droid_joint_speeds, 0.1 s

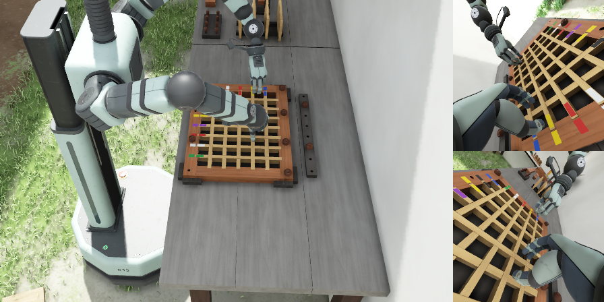R joints 125 19 25 100 -6 -21 -75, 500 -69 70, -1 0 -100, 25 97 0, 32, tips 12 17 104, 20 62 106, 6 62 105, -8 33 55. L joints 130 15 -1 99 -32 -25 -74, 499 158 70, 0 0 -100, -24 97 0, 32, tips 12 -17 104, 20 -61 105, 5 -61 105, -9 -34 55. Torso joints 635. Base. Camera 439 -1087 1160, -2 65 -76, 100 4 1

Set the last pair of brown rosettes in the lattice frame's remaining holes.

[-0.37, -0.22, 0.16, -0.93, 0.23, 0.00, 0.72, 0.60, 0.000, 0.000, 0.000, 0.000, 0.000, 0.000, 0.000, 0.000, 0.000, 0.000, 0.000, 0.000, -0.42, -0.11, 0.39, -0.92, 0.37, 0.05, 0.98, 0.60, 0.000, 0.000, 0.000, 0.000, 0.000, 0.000, 0.000, 0.000, 0.000, 0.000, 0.000, 0.000, 0.000, 0.000, 0.000, 0.00]
